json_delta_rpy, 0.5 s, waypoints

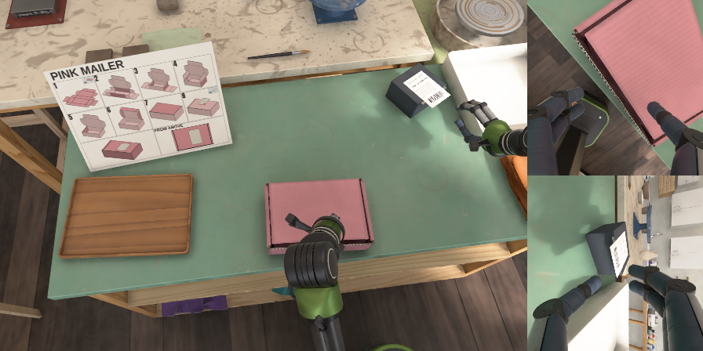R 691 -456 967, 94 1 -35, 35 -3 94, 34, tips 0 -26 145, 12 25 146, -12 25 147. L 545 74 980, 17 -4 -98, 48 -87 12, 82, tips 0 51 145, 12 -48 146, -12 -48 146. Base. Camera 372 261 1828, 41 -16 -90, -42 -91 -3

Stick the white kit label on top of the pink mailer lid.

{"right": {"position": {"x": 15.5, "y": -17.0, "z": -14.2}, "rotation": {"roll": -1.4, "pitch": -0.3, "yaw": 11.4}, "thumb": {"thumb_x": 0.0, "thumb_y": 0.4, "thumb_z": -0.3}, "index": {"index_x": 0.0, "index_y": 0.1, "index_z": -0.1}, "middle": {"middle_x": 0.0, "middle_y": 0.1, "middle_z": -0.1}}, "left": {"position": {"x": 3.3, "y": 10.3, "z": 11.1}, "rotation": {"roll": 0.2, "pitch": 0.1, "yaw": 0.0}, "grip": 0.64, "thumb": {"thumb_x": 0.0, "thumb_y": -1.7, "thumb_z": 0.1}, "index": {"index_x": 0.0, "index_y": -0.4, "index_z": 0.0}, "middle": {"middle_x": 0.0, "middle_y": -0.6, "middle_z": -0.3}}, "base": {"forward": -0.1, "left": 0.1, "turn_left": 0.0}}
